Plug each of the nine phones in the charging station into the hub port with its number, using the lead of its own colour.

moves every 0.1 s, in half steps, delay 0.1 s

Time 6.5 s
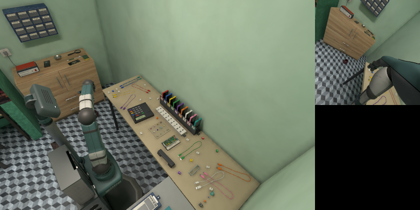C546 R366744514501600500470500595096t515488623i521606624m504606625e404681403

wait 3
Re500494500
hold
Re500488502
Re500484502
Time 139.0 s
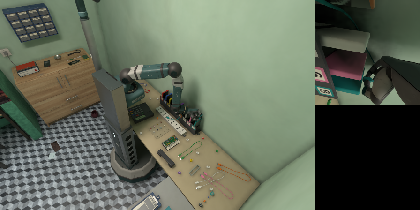C546 R593766467560552439578478558000t514535606i519554609m507545563e531654482

R500500500
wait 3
Rt506521486
R496500502t506516490i504483487m500500502
R494498503t505505498i501496495m500499506
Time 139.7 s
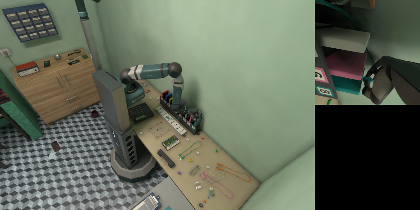C546 R593766467560552439578478558000t514535606i519554609m507545563e531654482

R492498503t504497500i499508498m500497508
Rt504495501i499509499m499499506
Rt504495501i499509500
Rt502497500i499507500m500500502
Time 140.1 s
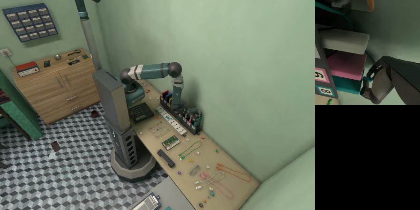C546 R592766468560552439578478558006t517531607i518562607m506542570e531654482

R502500498t500499499m500500502
Rm500500502
Rm500501502
Rt500501500
R500496502i500501501
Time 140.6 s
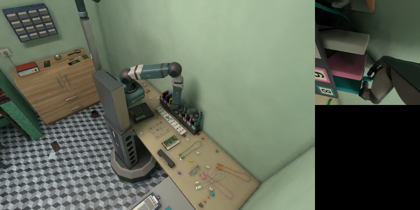C546 R592766468560552439578478558009t518530606i518565607m506543573e531654482

R498494504
R495486507500500500500m500500501
R489476507
R489476507500500500500i500501500
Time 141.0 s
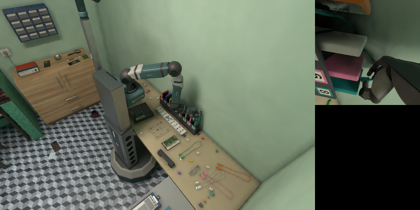C546 R591764469560552440578478559008t518530606i518565608m506543574e530652483

R490482505
R494490503500500500500i500499500
hold
Ri499499500
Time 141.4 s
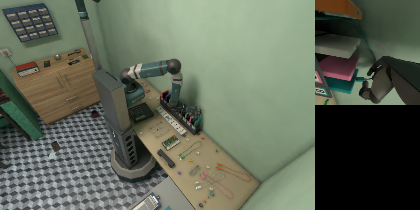C546 R589761470560553440578478559008t518531606i518565608m506543574e529648483

Ri500499500
hold
R498498500t499494500i499504500
R482480500t499492502i499507500
